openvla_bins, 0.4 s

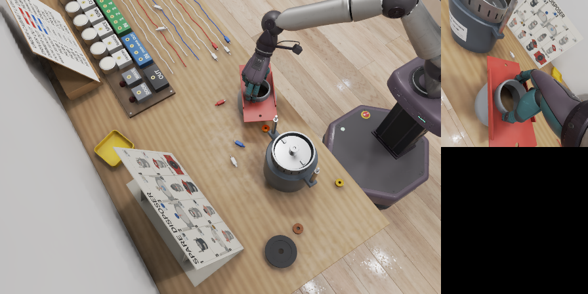R 133 -206 1297, 5 41 91, -49 80 -34, 80, tips 15 0 124, 24 95 125, 6 95 125, -10 40 64, -21 39 57. Base. Camera 1207, -5 -41 -91

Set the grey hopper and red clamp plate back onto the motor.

128 121 107 128 128 125 171 128 130 126 128 126 128 128 125 127 128 128 124 129 128 126 128 128 128
